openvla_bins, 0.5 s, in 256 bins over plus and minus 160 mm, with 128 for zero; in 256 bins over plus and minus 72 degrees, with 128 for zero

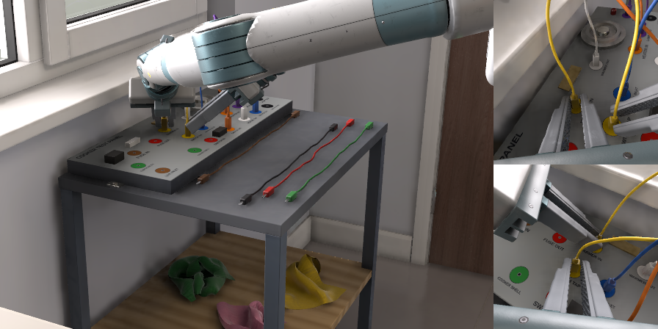R -112 -86 1747, -76 60 26, 3 -36 93, 16. L -177 -96 1771, -6 34 94, 100 -2 7, 16. Base. Camera 1394, 1 -93 -36

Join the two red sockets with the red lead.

174 103 112 137 125 111 32 157 119 76 115 130 132 32 128 128 128
